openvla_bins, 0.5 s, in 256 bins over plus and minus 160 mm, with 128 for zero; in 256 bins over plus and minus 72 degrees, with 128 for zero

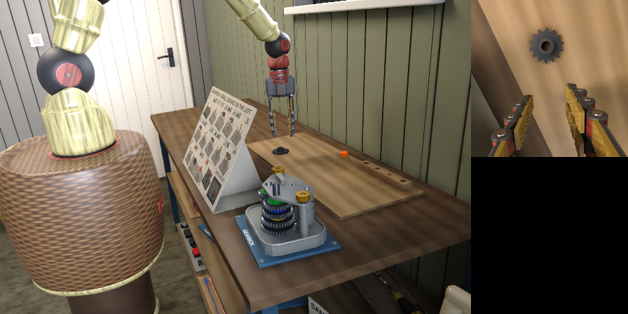R 159 -92 1247, 10 93 35, 100 -9 -3, 42. Base. Camera 494, -10 -93 -36

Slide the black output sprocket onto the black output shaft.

124 143 187 127 124 126 81 128 128 128
